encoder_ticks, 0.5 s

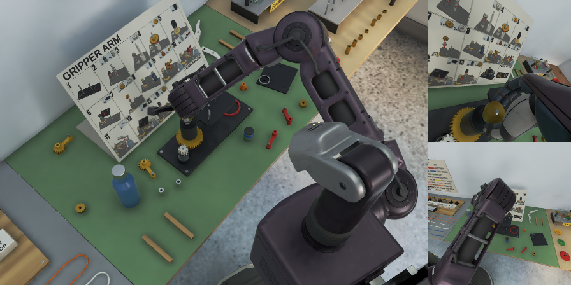R joints 119 4 -129 99 81 -69 123, 522 4 170, -1 0 -100, 87 -50 -1, 35, tips 13 15 105, 20 63 105, 5 64 105, -8 34 48, -18 35 43. Torso joints 609. Base. Camera -52 250 1022, 46 -26 -85, -50 -87 0
3400,2097,578,3175,2970,1261,3452,35,13,15,105,20,63,105,5,64,105,-8,34,48,-18,35,43,609,0,0,2048

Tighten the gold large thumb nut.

3357,2314,619,3267,2800,1586,2872,37,12,14,105,21,63,105,5,64,105,-8,33,53,-18,34,47,608,0,0,2048
